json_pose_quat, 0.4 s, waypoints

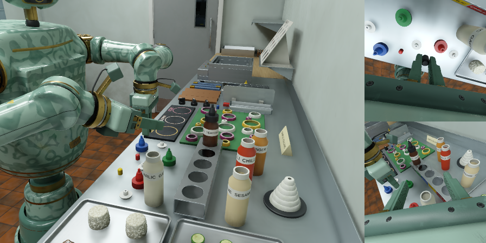R 496 -180 1145, 45 80 -41, 87 -49 0, 72. L 428 -20 1039, 0 -1 -100, 9 -100 1, 14. Base. Camera 716 -713 1387, -23 89 -39, 97 26 2
{"right": {"position": [0.496, -0.180, 1.145], "rotation": [0.276, -0.725, -0.421, -0.470], "gripper": 0.072}, "left": {"position": [0.428, -0.020, 1.039], "rotation": [0.005, 0.999, 0.046, -0.002], "gripper": 0.014}, "base": [0.000, 0.000, 0.000]}

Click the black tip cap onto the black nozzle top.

{"left": {"position": [0.510, 0.059, 1.075], "rotation": [0.004, 0.962, 0.272, -0.005], "gripper": 0.006}}
